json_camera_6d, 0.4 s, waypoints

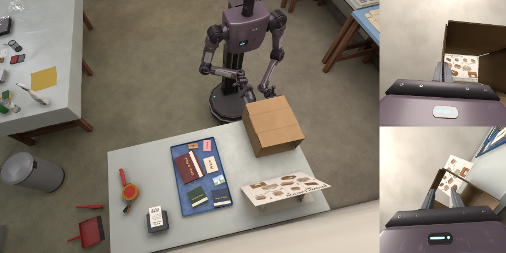R 427 -186 1535, 8 79 -61, -42 58 70, 40. L 673 -156 1570, 12 53 -84, -97 23 0, 3. Base. Camera 1492, -10 -45 -89
{"right": {"position": [0.427, -0.186, 1.535], "rotation": [-0.903, -0.200, -0.381, -0.422, 0.581, 0.696], "gripper": 0.040}, "left": {"position": [0.673, -0.156, 1.570], "rotation": [-0.190, -0.819, -0.541, -0.974, 0.225, 0.000], "gripper": 0.003}, "base": [0.000, 0.000, 0.000]}

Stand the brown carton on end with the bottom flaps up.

{"right": {"position": [0.403, -0.160, 1.568], "rotation": [-0.563, -0.602, -0.566, -0.824, 0.462, 0.327], "gripper": 0.040}, "left": {"position": [0.673, -0.156, 1.571], "rotation": [-0.186, -0.819, -0.542, -0.975, 0.223, -0.003], "gripper": 0.000}, "base": [0.000, 0.000, 0.000]}
